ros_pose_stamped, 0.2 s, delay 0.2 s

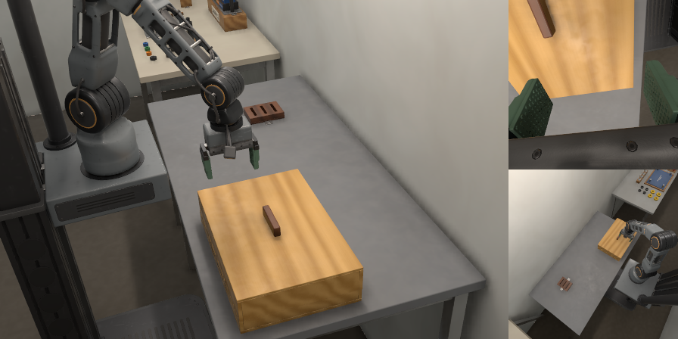R 307 -236 1042, 0 0 -100, -100 4 0, 94. Base. Camera 63 -1280 1725, 23 81 -55, 95 -32 -7
pose: {position: {x: 0.3073, y: -0.2362, z: 1.0423}, orientation: {x: -0.692, y: 0.722, z: 0.000, w: 0.000}}
gripper: {position: 0.0940}
base: {forward: 0.0000, left: 0.0000, turn_left: 0.000}

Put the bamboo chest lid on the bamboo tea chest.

finished: true
